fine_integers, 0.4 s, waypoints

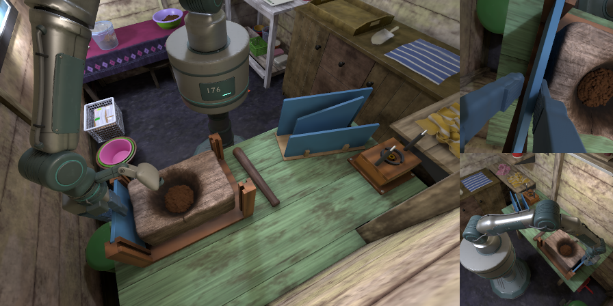R 595 -370 942, 0 0 -100, -21 98 0, 20. Base. Camera 862 -79 1504, -56 8 -83, 22 97 -6
59493,-37023,94158,3263,-31198,-39,2009,0,0,0

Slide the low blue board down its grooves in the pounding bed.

59285,-35925,99365,3393,-31183,-45,2809,13,-14,0
